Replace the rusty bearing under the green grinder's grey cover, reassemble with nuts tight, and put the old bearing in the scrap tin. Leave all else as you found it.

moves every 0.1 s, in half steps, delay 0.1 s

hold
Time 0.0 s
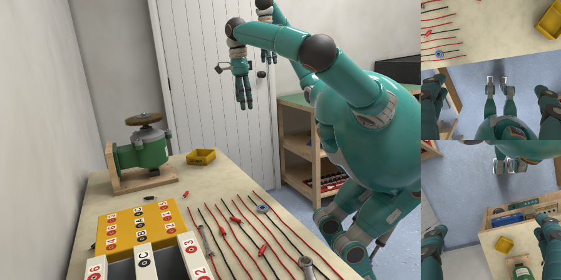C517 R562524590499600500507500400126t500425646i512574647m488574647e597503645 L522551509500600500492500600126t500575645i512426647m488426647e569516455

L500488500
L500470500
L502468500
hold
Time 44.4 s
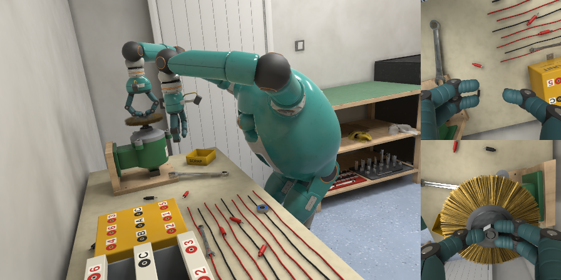C517 R431557534499600500405499469011t500484629i512512631m488512631e463512600 L469569474500600500494500400030t500524630i512477631m488477630e536523442

R502500500500384498500
R502500500500384498500e494510501
R502500500500386498500
R502500500500384498500
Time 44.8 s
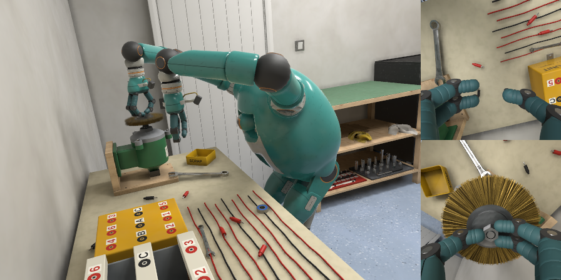C517 R431557534499600499452499413011t500484629i512512631m488512631e462514600 L469569474500600500494500400030t500524630i512477631m488477630e536523442

R500500500500384498500e495512497
R500500500500386498500
R500500500500386500500
R500500500500384500500e496508497
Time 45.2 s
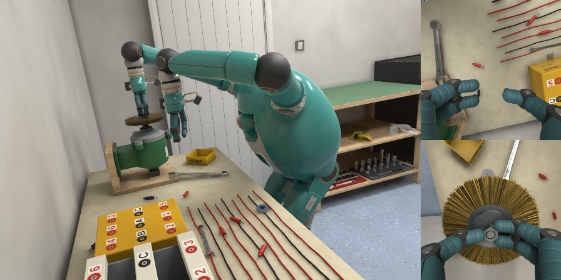C517 R431557534500600499545499411011t500484629i512512631m488512631e460517600 L469569474500600500494500400030t500524630i512477631m488477630e536523442

R500500500500386500500
R500500500502386500500
R500500500502384500500e499508496
R500500500500386500500
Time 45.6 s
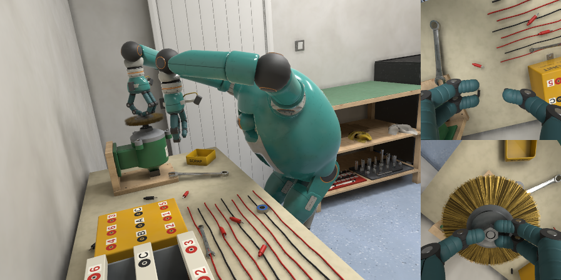C517 R431557534500600500594499465011t500484629i512512631m488512630e459519600 L469569474500600500494500400030t500524630i512477631m488477630e536523442

R500500500500386498500
R500500500500384498500e499506496
R500500498500384500500
R500500498500392500500t500506497i500494497m500495498
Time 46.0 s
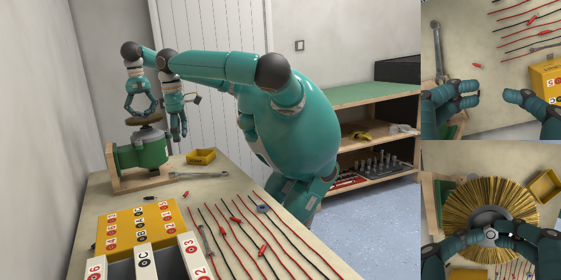C517 R431557534501600501582499558011t500484629i512512631m488512631e459521599 L469569474500600500494500400030t500524630i512477631m488477630e536523442

R500500498500432500500t500502499i500498499m500498499
Rt500499500i500501500m500501500
Rt500498500i500502500m500502500
Rt500496500i500503500m500504500
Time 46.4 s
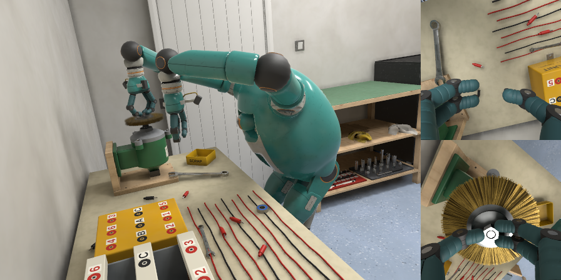C517 R431557534500600501561499579013t500483630i512514631m488513631e459522598 L469569474500600500494500400030t500524630i512477631m488477630e536523442

Rt500495500i500504500m500505500
Rt500494500i500509500m500509500
Rt500497500i500509499m500507500
Ri500505500m500504500
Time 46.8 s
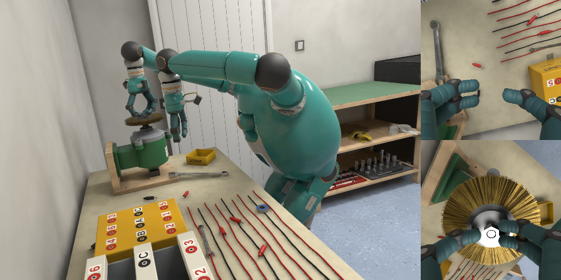C517 R431557534500600501561499579026t500477629i512521631m488520631e459522598 L469569474500600500494500400030t500524630i512477631m488477630e536523442

Ri500501500
hold
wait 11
R500498500500548500500e504494503
R500498500500596500500
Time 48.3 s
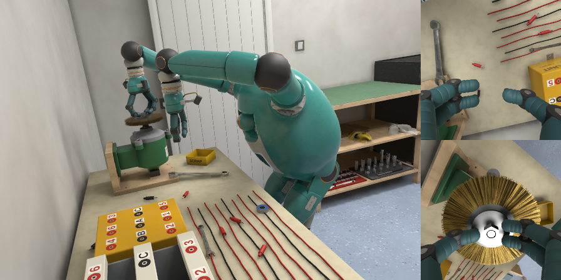C517 R431557534500600501572499570027t500477630i512522631m488521631e459521598 L469569474500600500494500400030t500524630i512477631m488477630e536523442

R498496502500616502500e504488503
R500498502500618502500
R500498502500618502500e503488505
R500500500500616500500
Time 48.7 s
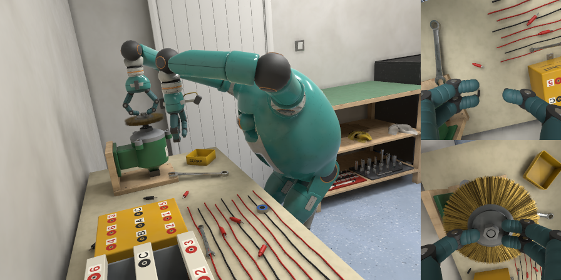C517 R431557534500600500600500490027t500477630i512522631m488521631e459519599 L469569474500600500494500400030t500524630i512477631m488477630e536523442

R500500500500616500500e505488503
R500500500500618500500
R500498500500618502500
R500500500500618502500e505486503
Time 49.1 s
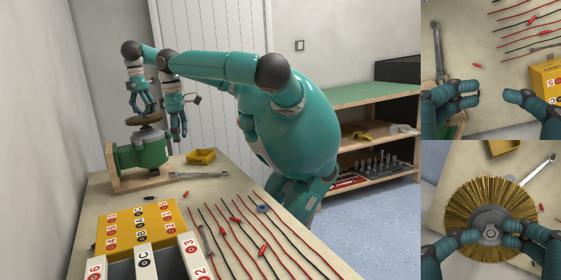C517 R431556534500600499556499417027t500477630i512522631m488521631e460517600 L469569474500600500494500400030t500524630i512477631m488477630e536523442

R500502500500618500500
R502500500500616500500
R502500500500616500500e506488501
R500500500500618502500
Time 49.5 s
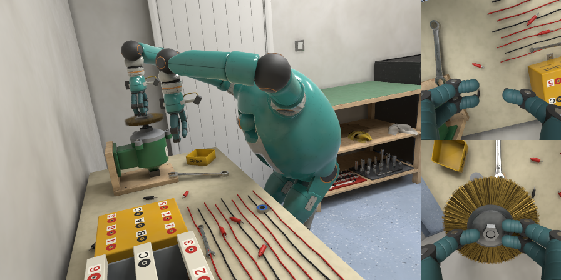C517 R431557534500600500472500404027t500477630i512522631m488521631e461515600 L469569474500600500494500400030t500524630i512477631m488477630e536523442

R500500500500618502500
R500500500500618500500e509486498
R500500500500618500500
R500498500500616502500
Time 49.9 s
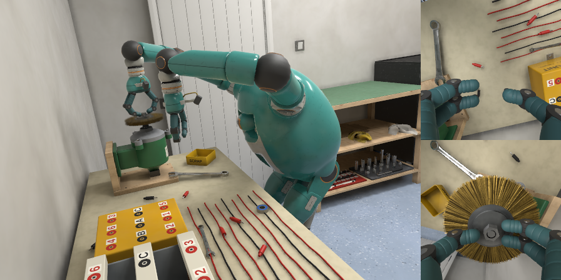C517 R431557534500600500408500460027t500477630i512522631m488521631e463512600 L469569474500600500494500400030t500524630i512477631m488477630e536523442

R500500500500618502500e509486498
R500500500500618500500
R500500500500618500500e512484492
R498504500500618502500
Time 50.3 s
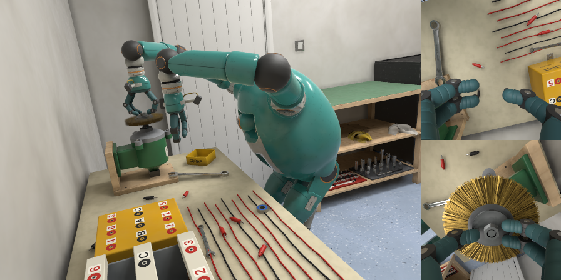C517 R431557534500600500411500546027t500477630i512522631m488521631e465509599 L469569474500600500494500400030t500524630i512477631m488477630e536523442

R500504500502616502500
R500504500500608500500t500505500i500496500m500496500e511488494
R500502500500568500500t500506500i500495500m500495500
R500500500500526500500i500495500m500495500
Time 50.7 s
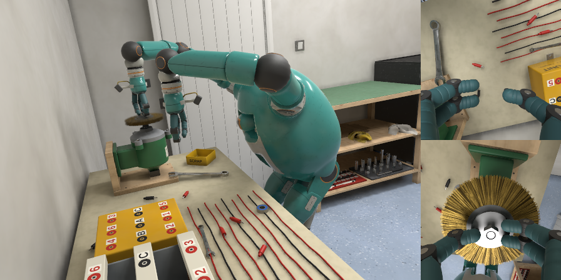C517 R431557534500600500461500592024t500479630i512520631m488520631e467507598 L469569474500600500494500400030t500524630i512477631m488477630e536523442

Rt500503500i500495500m500495500
Rt500502500i500495500m500495500
R500500500t500497500i500495500m500495500
Ri500495500m500495500
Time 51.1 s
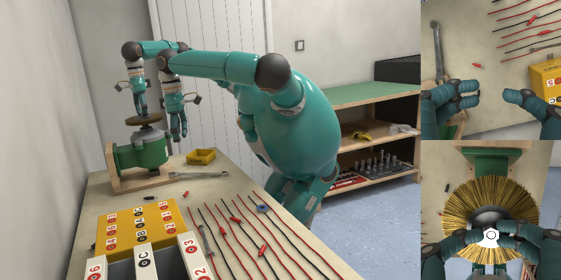C517 R431557534500600500466500594014t500483630i512514631m488514631e467507598 L469569474500600500494500400030t500524630i512477631m488477630e536523442

Rt500500499i500499499m500499499
Rt500504498i500498498m500498498
Rt500508497i500496497m500496497
Rt500508496i500495497m500495497
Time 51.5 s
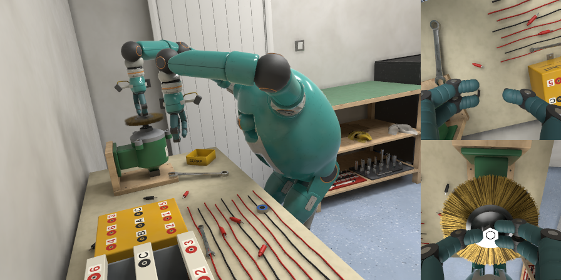C517 R431557534500600500466500594012t500483629i512513630m488512630e467507598 L469569474500600500494500400030t500524630i512477631m488477630e536523442

hold
R500498500500492500500t500507497i500494497m500493497
R500498500500454500500
R500498500500412500500
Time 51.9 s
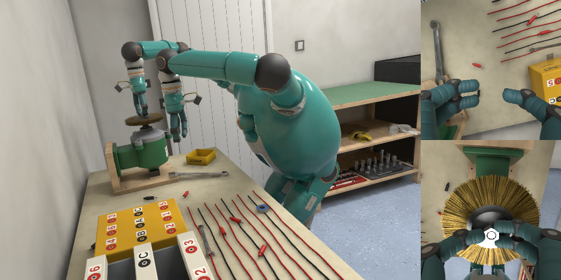C517 R431558534500600500453500588010t500485628i512512630m488511630e467507598 L469569474500600500494500400030t500524630i512477631m488477630e536523442

R500498500500392500500i500493497e491510506
R500498500500388500500
R500498500500388498500
R500498500500388498500e493510503
